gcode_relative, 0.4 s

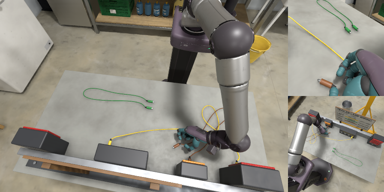R 569 16 37, 36 -38 -85, -73 -68 -1, 12, tips 18 28 106, 17 67 108, 7 43 74, -10 40 66, -21 39 59. Base. Camera 753 -103 772, -47 -12 -87, -19 98 -3

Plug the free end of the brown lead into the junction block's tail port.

G91 G1 X6.6 Y-15.9 Z-21.1 A3.0 B2.8 C-3.3 S12.3
